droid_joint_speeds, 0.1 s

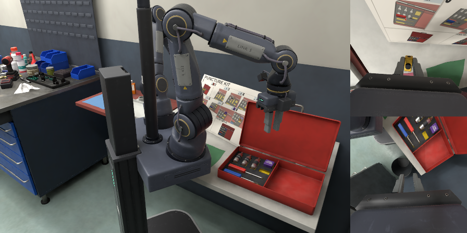R joints 66 -21 28 114 -6 72 -124, 251 -388 329, 1 0 -100, 100 -6 1, 24. L joints 22 14 1 136 -32 25 19, 294 281 118, 6 -9 -99, 22 -97 10, 21. Torso joints 583. Base. Camera -328 -930 741, 36 82 -45, 91 -41 -2

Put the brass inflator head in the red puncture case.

[0.00, 0.00, 0.00, 0.00, 0.00, 0.00, 0.00, 0.78, -0.93, 0.26, 0.13, 0.12, -0.57, 0.10, 1.06, 1.00, 0.000, 0.000, 0.000, 0.00]
